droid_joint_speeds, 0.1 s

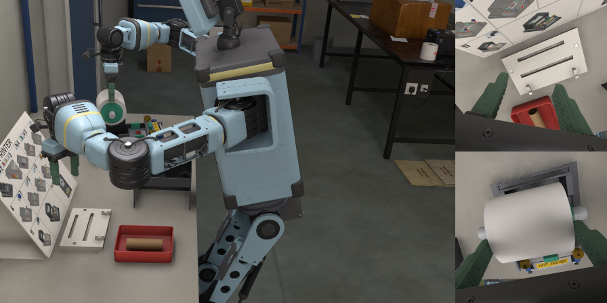R joints 111 62 -89 109 94 -94 36, 445 -326 249, 1 0 -100, 19 -98 0, 102. L joints 94 41 -76 97 83 -98 19, 498 217 198, 0 0 -100, -58 -82 0, 58. Torso joints 488. Base. Camera 173 1577 959, -8 -90 -44, -100 6 7

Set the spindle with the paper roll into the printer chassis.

[-0.25, 0.13, -0.08, 0.04, -0.21, 0.24, -0.10, 0.17, 0.00, 0.00, 0.00, 0.00, 0.00, 0.00, 0.00, 0.48, 0.000, 0.000, 0.000, 0.00]
